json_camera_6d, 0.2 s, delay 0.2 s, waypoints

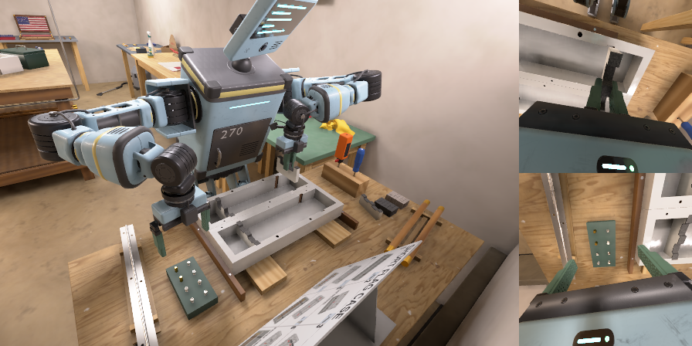R -183 158 631, -6 84 53, 70 -35 63, 110. L 109 -27 963, -6 84 54, 80 -28 53, 14. Base. Camera 643, 6 -84 -54
{"right": {"position": [-0.183, 0.158, 0.631], "rotation": [-0.716, -0.409, 0.566, 0.696, -0.349, 0.627], "gripper": 0.110}, "left": {"position": [0.109, -0.027, 0.963], "rotation": [-0.599, -0.462, 0.654, 0.799, -0.283, 0.531], "gripper": 0.014}, "base": [0.000, 0.000, 0.000]}

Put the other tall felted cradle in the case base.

{"right": {"position": [-0.182, 0.158, 0.631], "rotation": [-0.717, -0.405, 0.568, 0.696, -0.355, 0.625], "gripper": 0.110}, "left": {"position": [0.108, -0.015, 0.971], "rotation": [-0.598, -0.463, 0.655, 0.799, -0.281, 0.531], "gripper": 0.000}, "base": [0.000, 0.000, 0.000]}
